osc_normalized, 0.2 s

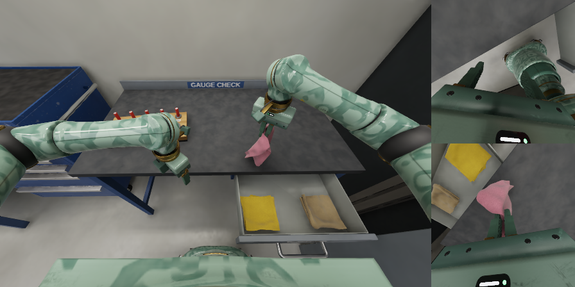R 487 -170 967, 0 0 -100, 53 85 0, 8. L 373 128 897, -1 0 -100, -65 -76 1, 80. Base. Head 0 52. Camera 150 0 1344, 62 0 -79, 0 -100 0

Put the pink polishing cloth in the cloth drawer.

[-0.043, -0.083, 0.003, 0.003, 0.010, -0.136, 0.92, 0.000, 0.000, 0.000, 0.000, 0.000, 0.000, -0.46, 0.000, 0.000, 0.000, 0.000, 0.000]
